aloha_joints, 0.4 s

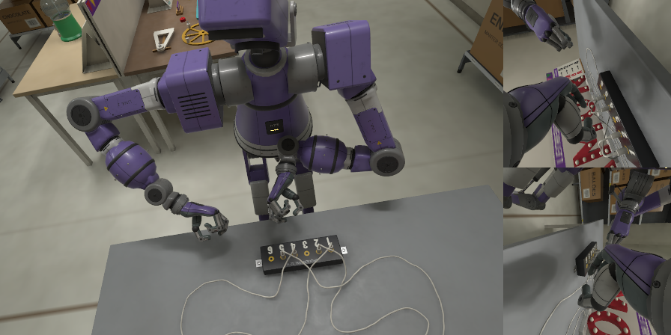R joints -62 83 25 127 -5 13 -18, 289 -234 91, 74 19 -65, -25 97 -1, 12, tips 17 28 106, 17 66 108, 7 44 75, -10 40 66. L joints 44 27 -108 130 -54 -95 10, 273 5 108, 83 37 -42, -41 91 -1, 12, tips 17 -28 106, 18 -66 108, 7 -43 74, -10 -40 66. Torso joints 489. Base. Camera 736 -30 941, -64 -6 -77, 9 98 -15
[0.765, 0.465, -1.881, 2.275, -0.945, -1.663, 0.177, 0.13, 0.017, -0.028, 0.106, 0.018, -0.066, 0.108, 0.007, -0.043, 0.074, -0.010, -0.040, 0.066, -1.087, 1.449, 0.441, 2.212, -0.088, 0.234, -0.306, 0.12, 0.017, 0.028, 0.106, 0.017, 0.066, 0.108, 0.007, 0.044, 0.075, -0.010, 0.040, 0.066, 0.489, 0.000, 0.000, 0.000]

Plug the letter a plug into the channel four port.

done
